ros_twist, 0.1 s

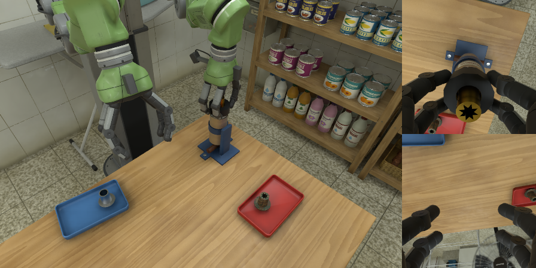R 598 -253 244, 41 -4 -91, 10 99 0, 70, tips 18 -43 147, 18 43 146, -18 43 146, -18 -43 146. L 538 3 163, 0 0 -100, -27 96 0, 40, tips 19 28 146, 18 -29 146, -18 -28 146, -18 28 146. Base. Camera 953 -398 625, -55 45 -70, 63 78 0

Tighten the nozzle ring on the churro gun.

right_twist: {linear: {x: 0.000, y: 0.000, z: 0.000}, angular: {x: 0.00, y: 0.00, z: 0.00}}
right_gripper: {position: 0.070}
right_thumb: {thumb_x: 0.000, thumb_y: 0.000, thumb_z: 0.000}
right_index: {index_x: 0.000, index_y: 0.000, index_z: 0.000}
right_middle: {middle_x: 0.000, middle_y: 0.000, middle_z: 0.000}
right_ring: {ring_x: 0.000, ring_y: 0.000, ring_z: 0.000}
left_twist: {linear: {x: 0.000, y: 0.000, z: 0.000}, angular: {x: -0.01, y: 0.00, z: -2.05}}
left_gripper: {position: 0.026}
left_thumb: {thumb_x: 0.000, thumb_y: 0.000, thumb_z: 0.000}
left_index: {index_x: 0.000, index_y: 0.000, index_z: 0.000}
left_middle: {middle_x: 0.000, middle_y: 0.000, middle_z: 0.000}
left_ring: {ring_x: 0.000, ring_y: 0.000, ring_z: 0.000}
cmd_vel: {linear: {x: 0.000, y: 0.000}, angular: {z: 0.00}}
